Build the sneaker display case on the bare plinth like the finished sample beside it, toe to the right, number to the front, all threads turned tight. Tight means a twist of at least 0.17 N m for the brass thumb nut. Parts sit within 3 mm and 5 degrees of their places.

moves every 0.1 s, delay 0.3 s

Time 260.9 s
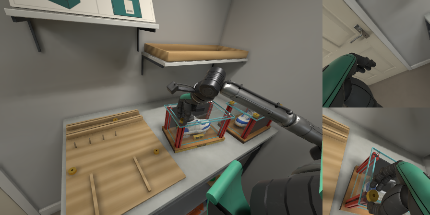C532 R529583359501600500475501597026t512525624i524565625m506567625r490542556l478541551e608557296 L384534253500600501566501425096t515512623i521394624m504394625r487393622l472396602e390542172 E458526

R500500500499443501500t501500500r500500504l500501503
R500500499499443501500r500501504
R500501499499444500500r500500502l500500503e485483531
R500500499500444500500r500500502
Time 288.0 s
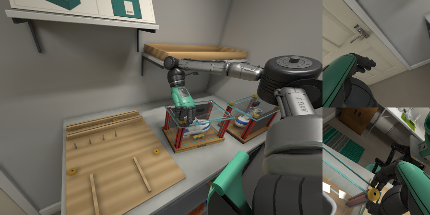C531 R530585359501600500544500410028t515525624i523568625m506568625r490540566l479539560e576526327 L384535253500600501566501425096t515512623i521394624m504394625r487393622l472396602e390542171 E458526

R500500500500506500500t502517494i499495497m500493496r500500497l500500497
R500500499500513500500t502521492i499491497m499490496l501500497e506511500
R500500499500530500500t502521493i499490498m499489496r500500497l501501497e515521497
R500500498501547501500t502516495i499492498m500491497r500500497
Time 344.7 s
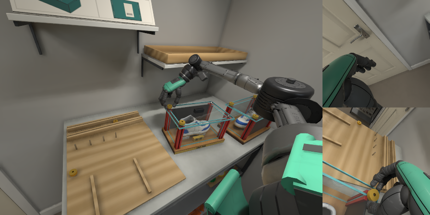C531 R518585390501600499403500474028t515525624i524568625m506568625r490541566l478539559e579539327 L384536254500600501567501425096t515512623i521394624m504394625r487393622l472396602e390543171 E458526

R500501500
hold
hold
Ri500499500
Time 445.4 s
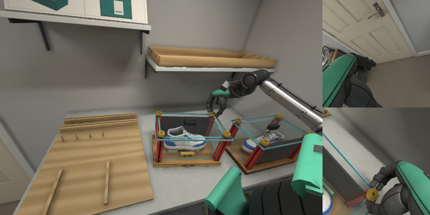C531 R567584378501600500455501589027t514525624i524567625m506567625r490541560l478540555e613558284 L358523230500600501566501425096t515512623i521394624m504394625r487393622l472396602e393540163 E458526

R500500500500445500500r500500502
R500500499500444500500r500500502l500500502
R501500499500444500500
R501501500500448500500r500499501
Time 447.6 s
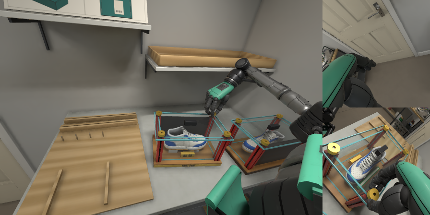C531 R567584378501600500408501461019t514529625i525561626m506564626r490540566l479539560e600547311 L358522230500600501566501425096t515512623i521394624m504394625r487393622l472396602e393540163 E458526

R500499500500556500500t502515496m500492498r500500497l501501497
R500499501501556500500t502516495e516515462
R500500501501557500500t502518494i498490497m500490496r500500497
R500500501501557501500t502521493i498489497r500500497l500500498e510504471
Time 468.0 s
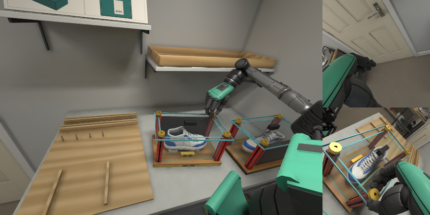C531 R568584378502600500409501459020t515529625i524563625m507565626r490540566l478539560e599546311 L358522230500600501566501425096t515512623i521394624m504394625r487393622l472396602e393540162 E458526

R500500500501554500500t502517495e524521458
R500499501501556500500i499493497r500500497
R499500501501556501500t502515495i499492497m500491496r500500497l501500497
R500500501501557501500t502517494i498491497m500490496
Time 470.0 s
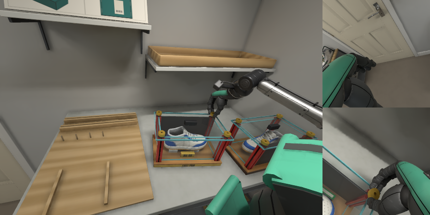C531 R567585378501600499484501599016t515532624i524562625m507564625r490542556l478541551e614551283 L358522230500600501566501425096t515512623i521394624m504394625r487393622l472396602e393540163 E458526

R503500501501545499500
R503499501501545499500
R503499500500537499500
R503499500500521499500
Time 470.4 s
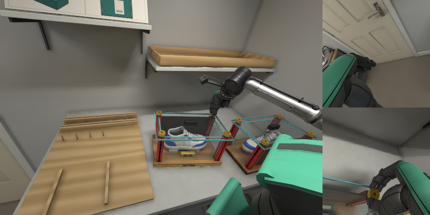C531 R567585378501600499534501594016t515531624i524561625m507563625r490542556l478541551e613548289 L358522230500600501566501425096t515512623i521394624m504394625r487393622l472396602e393540163 E458526

Rt500522492m499491496r500501499l500501500
R504499499499502500500
R504500500499501500500
hold
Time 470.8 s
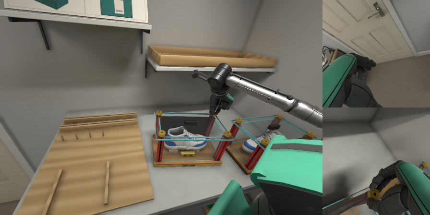C531 R567584378501600500573499568016t515531624i523561625m507563625r490542556l478541551e608546299 L358522230500600501566501425096t515512623i521394624m504394625r487393622l472396602e393540162 E458526

R501500500500500500500
hold
hold
hold
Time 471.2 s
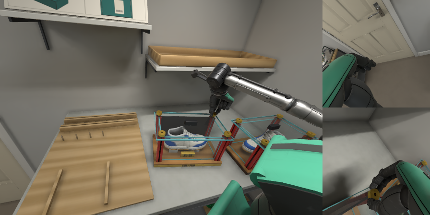C531 R567585378501600500574500567016t515531624i523561625m506563625r490543556l478542551e608546300 L358522230500600501566501425096t515512623i521394624m504394625r487393622l472396602e393540163 E458526

R500500500500500500500
hold
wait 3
R500500500
hold
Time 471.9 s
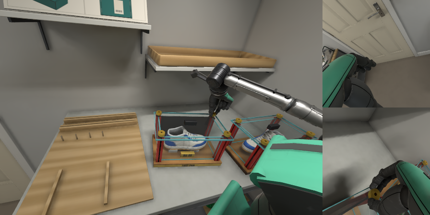C531 R566585378500600500574500567016t514532624i523561625m506563625r490543556l478542551e607546300 L358522230500600501566501425096t515512623i521394624m504394625r487393622l472396602e393540163 E458526

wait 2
R502499500500498500500t501513496i499495498m500494498
R504499499499496499500t500502500i500499500m500499500
R504498499499490499500t500499500i500501500m500501500
R503497500500482500500t499499500i500501500m500502500
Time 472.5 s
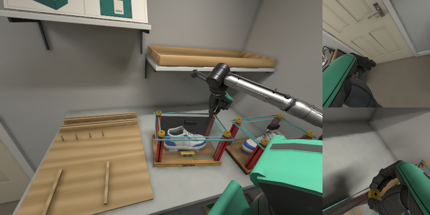C531 R566585378500600500574500567016t514532624i523561625m506564625r490543556l478542551e607546300 L358522230500600501566501425096t515512623i521394624m504394625r487393622l472396602e393540163 E458526

R502498500500467501500t499499499i500502500m500503500
R502498499499454501500t499499499i500503500m500503500e514506467
R501498499499446500500t499498499i500504500m500503500
R500499499500444501500e509510472
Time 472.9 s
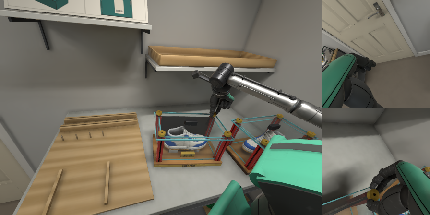C531 R567584378501600499565500576020t515528625i523562625m506564625r490543556l478542551e609546297 L358522230500600501566501425096t515512623i521394624m504394625r487393622l472396602e393540162 E458526

R500499500501444501500m500501500
R500500500501445501500t500499500i500501500r500498504l500498504e501510494
R501500500500445501500t501500500i500501500l500499503
R500499500500444502500i500501500r500498507l501498506
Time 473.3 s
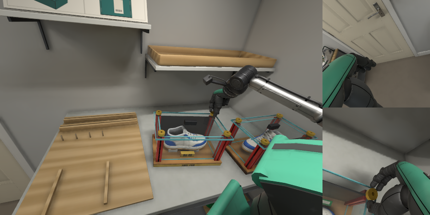C531 R567584378502600497503503600026t514526624i523566625m506568625r490543556l478542551e614548285 L358522230500600501566501425096t515512623i521394624m504394625r487393622l472396602e393540163 E458526

R501500500499445501500l500500503e490504527
R500499500500445501500i500501500r500500504l500500503
R500500500500445501500r500500502l500500502
R500501500500444501500r500500502
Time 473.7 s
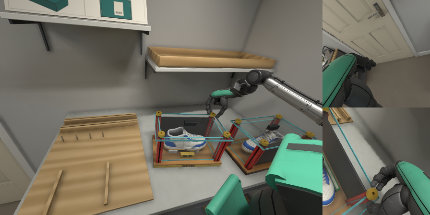C531 R567585378502600498433503574028t514526624i523567625m506568625r490541560l478540554e613552286 L358523230500600501566501425096t515512623i521394624m504394625r487393622l472396602e393540162 E458526

R500502500499444500500r500500502
R500502499499448500500l501500501
R500501500500466500500
hold
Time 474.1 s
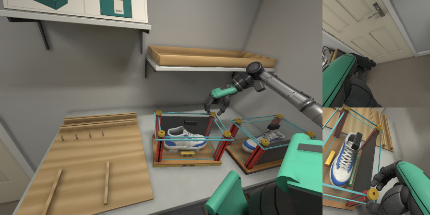C531 R568584378501600499400501508028t515526624i523568625m506568625r490541564l478540558e607549300 L358522230500600501566501425096t515512623i521394624m504394625r487393622l472396602e393540163 E458526

Rl500499501
hold
hold
R500500500
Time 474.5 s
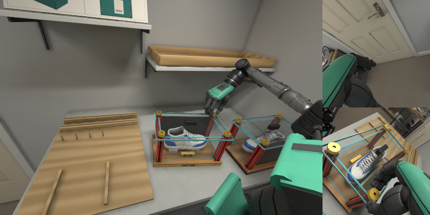C531 R568584378501600499409500460028t515526624i523568625m506568625r490541566l479540559e600545311 L358522230500600501566501425096t515512623i521394624m504394625r487393622l472396602e393540162 E458526

Rt500502500i500498500m500497500
Rt500504500i500496500m500495500
R500499499
R500499499500501500500t500503500i500496500m500495500
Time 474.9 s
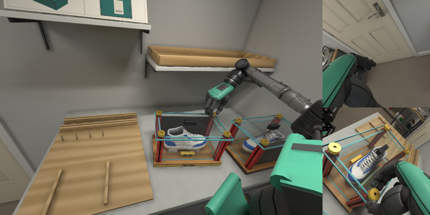C531 R568584378501600499408501460028t515526624i523568625m506568625r490541566l479539560e599545311 L358522230500600501566501425096t515512623i521394624m504394625r487393622l472396602e393540163 E458526

R500500500500502500500t500503500i500496500m501500499
R500500500500506500500t500498500i500496500
R500500500500513500500i500496500m500501499
R500500500501529500500t501504499i500499499m500496499e516509478
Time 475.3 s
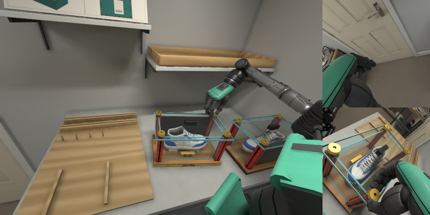C531 R568584377501600499408501460021t515529624i523564625m506565626r490541566l479539560e600545311 L358522230500600501566501425096t515512623i521394624m504394625r487393622l472396602e393540163 E458526

R500500500501545500500t501512497i499496498m499493498r500500498l500500498
R500500500501554500500t501514497i499495498m500493498r500500497l501500497e526515457
R500499501501556500500t501514496i499494498m500493497
R500499501501557500500t502514496i499493498m500491497r500500497l501501497e518509460
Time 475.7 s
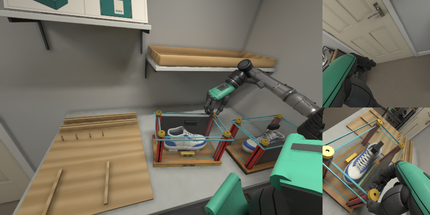C531 R567584378502600499402502479021t515528624i524562625m506565625r490541566l479539560e603547307 L358522230500600501566501425096t515512623i521394624m504394625r487393622l472396602e393540163 E458526

R500499501501554501500t501513496r500500497
R500499501501542501500t501515496i498492498l501500498
R500499501501529501500t501517494i498492497m499490496r500500497l500500498
R500499501501521500500t501518494i498491497l500500498
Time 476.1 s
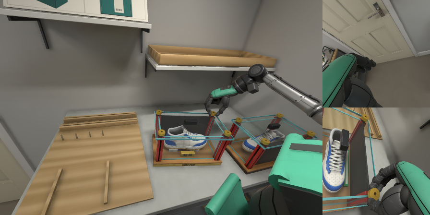C531 R567584377502600498414503552017t515531624i524561625m507564625r490541563l479539556e612551290 L358522230500600501566501425096t515512623i521394624m504394625r487393622l472396602e393540163 E458526

R501499501500519500500t501520494i499491497m499489496r500501497l500500498e502499494
R501499501500519500500l500501498
R501499501500521500500
R501500501500533500500t501520493r499501498e500495501
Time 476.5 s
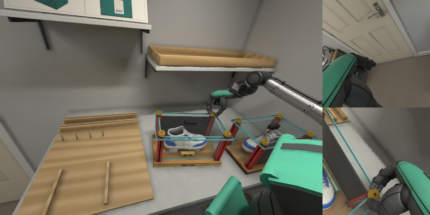C531 R567585378501600499447501585016t515531624i523560625m506563625r491541559l479540554e614550283 L358522230500600501566501425096t515512623i521394624m504394625r487393622l472396602e393540163 E458526

R501500501500546500500
R501500501500555500500r499501499l500501499
R502500501500557499500e490492531
R502500501500557499500
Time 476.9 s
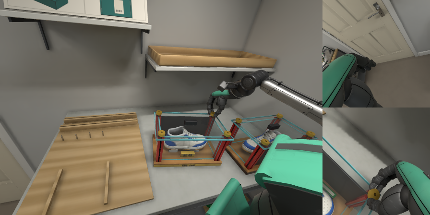C531 R567584378500600499477501597016t515531624i524560625m506563625r490542557l479541552e615549282 L358522230500600501566501425096t515512623i521394624m504394625r487393622l472396602e393540163 E458526

R502499500500554500500
R502499500500536500500
hold
R502499499500503499500
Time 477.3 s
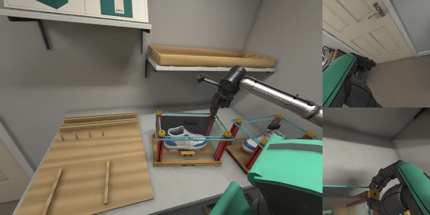C531 R567584378501600499550500587016t515531624i524560625m506563625r490542556l478542551e611545292 L358522230500600501566501425096t515512623i521394624m504394625r487393622l472396602e393540163 E458526

hold
hold
R502499499500497500500t501510497i499496499m500494498
R502498500500495500500t501500500i500500501m500499500
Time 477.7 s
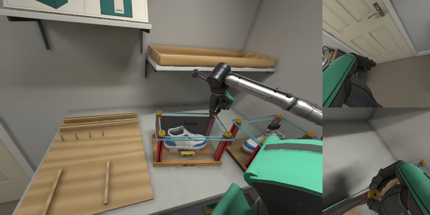C531 R567584378501600500575500566016t515531624i524560625m506563625r490542556l478542551e608544300 L358522230500600501566501425096t515512623i521394624m504394625r487393622l472396602e393540163 E458526

R502498500500489501500t500499500i500501500m500501500
R501498499499481501500t499499500i500502500m500502500
R500498499499466501500t499500499i500503499m500503499e514505472
R500498499499453500500t499499500i500503500m500504500
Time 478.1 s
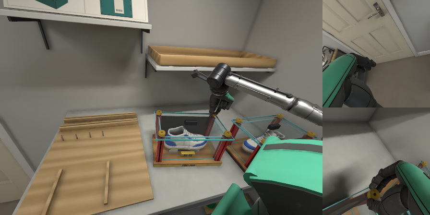C531 R567584378502600500573499568017t516530624i524561625m506563626r490542556l478542551e608544299 L358522230500600501566501425096t515512623i521394624m504394625r487393622l472396602e393540163 E458526

R500498499500445501500t499497500i500504500m500504500e513509465
R500499499500444501500i500502500
R500499500500444501500t500499500i500503500r500498503l500499501e506510480
R500499500500444501500r500498506l501498505
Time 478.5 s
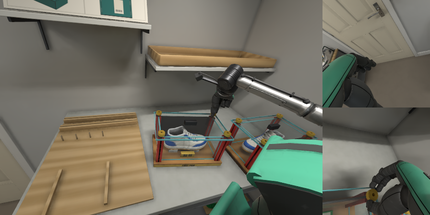C531 R567584378501600499540501592023t515527624i524564625m506565625r490542556l478542551e612546290 L358522230500600501566501425096t515512623i521394624m504394625r487393622l472396602e393540163 E458526

R500499500500444502500i499502500r500498506l500499504
R500500500500444502500r500500503l500499503e494508517
R500499500501444502500r500500502l501498503
R499499500501444502500r500500502l501498503
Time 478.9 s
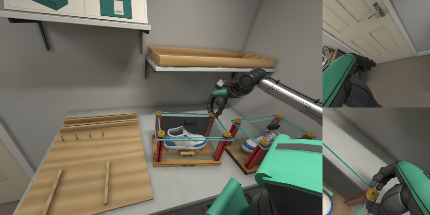C531 R567584378502600498466503594028t515525624i524567625m506568625r490541559l478541552e614549283 L358522230500600501566501425096t515512623i521394624m504394625r487393622l472396602e393540163 E458526

R500500500500445501500
R500501500500445500500r500500502
R500502500500445500500r500500502l500501501
R500502500499448500500
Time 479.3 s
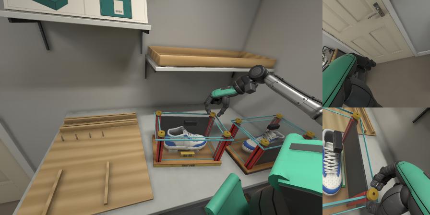C531 R567584378501600499410502544028t515525624i524568625m506568625r490540563l479538557e611551292 L358522230500600501566501425096t515512623i521394624m504394625r487393622l472396602e393540163 E458526

R500501500499466500500l500501501
Rr500500501
R501500499500497499500
hold
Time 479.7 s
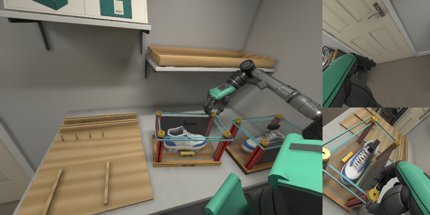C531 R567584378501600499404501471028t515525624i524568625m506568625r490540565l479539559e602546308 L358522230500600501566501425096t515512623i521394624m504394625r487393622l472396602e393540163 E458526

hold
R501500500501501500500t500505500i500496500m500495500
hold
R501500500501502500500t500505500m500495500
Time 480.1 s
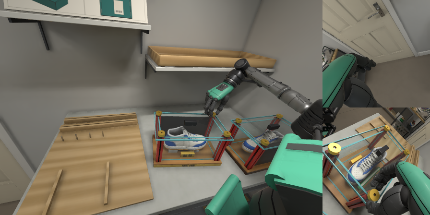C531 R567584378501600499409501459028t515525624i524568625m506568625r490540566l478539559e599545311 L358522230500600501566501425096t515512623i521394624m504394625r487393622l472396602e393540163 E458526

R501500500500502500500t500505500i500496501m500500499
R501500500500506500500t500499500
R500500500500513500500i500495500m500500499
R500501500500529500500t500503499i500498499e517510478
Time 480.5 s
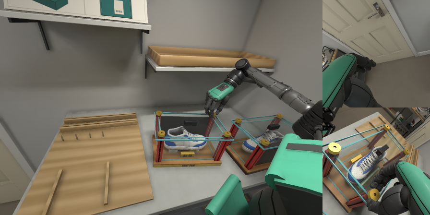C531 R568584378501600500408501460021t515529625i524564625m506565626r490540566l478539559e600545310 L358522230500600501566501425096t515512623i521394624m504394625r487393622l472396602e393540163 E458526

R500500500500545500500t501511497i499495498m500495499r500500499l501500499
R500500501501554500500t501517496i499493498m500493498r500500497l501500497e525516457 Le500502502
R500499501501556500500t502519494i498490497m499490497
R500499502502557501500t501515496m499491497r500500497
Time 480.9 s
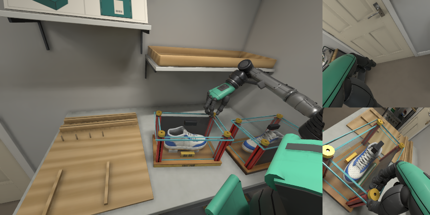C531 R568584377502600499402502479020t515529625i524561626m506566625r490540566l478539559e603546306 L358522230500600501566501425096t515512623i521394624m504394625r487393622l472396602e393540163 E458526

R500500502502557501500t501517494m499491496r500500497l501500498e514502463
R501500503502557500500t501519494i498489496m500490496l501501498 Le501499497
R501500503501557500500t500520493r500500497l500500498
R502499503501557500500r500500497l500500498e503488493
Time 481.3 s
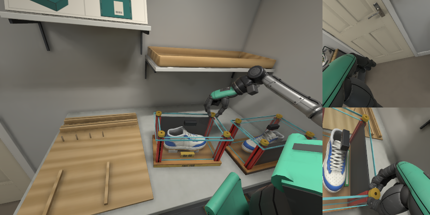C531 R567585378502600499414502551016t516532624i524561626m506565625r490540563l479539557e612551290 L358523230500600501566501425096t515512623i521394624m504394625r487393622l472396602e393541164 E458526

R502500502501557500500l500500498
R503500502501557500500r500501497l500501498
R503500502501557499500e489493532
R504499502500557499500
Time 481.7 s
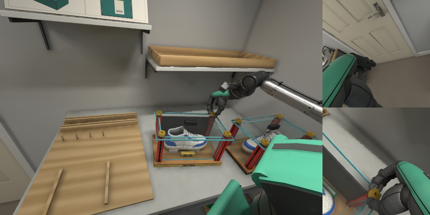C531 R567585378501600499475501597015t516532624i525560625m506564625r490540560l479539554e615548282 L358522230500600501566501425096t515512623i521394624m504394625r487393622l472396602e393540163 E458526

R504499501500554499500r500501499l500501499
R504499500500536499500
R504499500500516498500
R504499499i497491497r500501499l500501499
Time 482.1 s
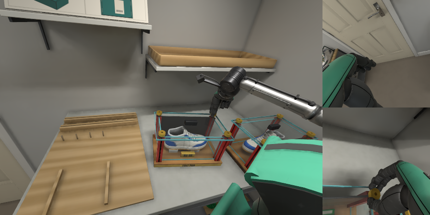C531 R567585378500600500550500587015t515532624i525560625m506564625r490541557l479540552e612545292 L358522230500600501566501425096t515512623i521394624m504394625r487393622l472396602e393540163 E458526

hold
hold
R504499499499499499500t500511497i499495498m500495498
R504498499499496499500t499500500i501500500m501500500r500499501l500499501
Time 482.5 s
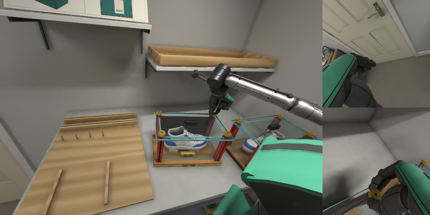C531 R567585378500600501574499567015t515532624i525559625m506564625r490541557l478541551e608544299 L358522230500600501566501425096t515512623i521394624m504394625r487393622l472396602e393540162 E458526

R504498499499490499500t500499500i501501500m500501500
R504497500499481500500t500499500i500501500m500502500
R503497499499467500500t499500500i500502500m499503500e513505473
R502497499499454500500t499500499i500503500m500503500
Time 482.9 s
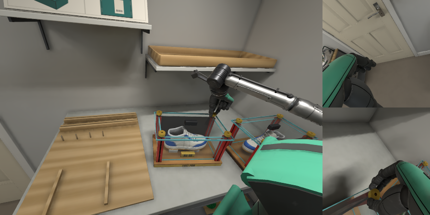C531 R567585378501600501573499569017t516531625i525560625m507564625r490542556l478542551e608544299 L358522230500600501566501425096t515512623i521394624m504394625r487393622l472396602e393540162 E458526

R501499499500446499500t499497499i499507500m500504500r500500502l501499502
R501500500500444499500m500502500r500499506l501499504e509508472
R501500500500444500500i499504500m500501500l500499503
R501500500499444500500t500499500m500499500r500500503l501498503
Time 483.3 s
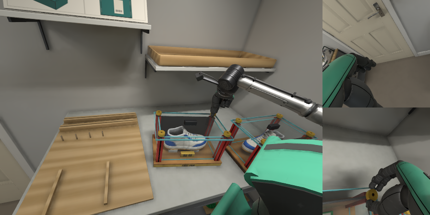C531 R567584378500600500540500592022t516528625i525563625m506567625r490541557l478541552e612545290 L358522230500600501566501425096t515512623i521394624m504394625r487393622l472396602e393540163 E458526

R501500500500444500500t500501500r500500502l500499504e498511505
R500500500500444500500r500500502
R500500500500444501500
R500500499499445500500r500500502l500500502
